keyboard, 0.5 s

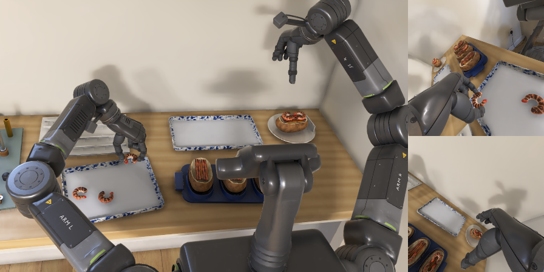R 272 505 929, 0 100 0, -20 0 98, 96, tips 15 -12 123, 21 106 124, 4 106 125, -13 107 122, -28 104 102. L -124 799 847, 0 100 0, -100 0 3, 21, tips 15 -21 124, 15 -70 125, 6 -44 63, -10 -42 56, -22 -41 51. Base. Camera 1732, 7 63 77, 99 -11 0

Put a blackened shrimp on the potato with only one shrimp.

L> d105 r27 w6 q2 x15
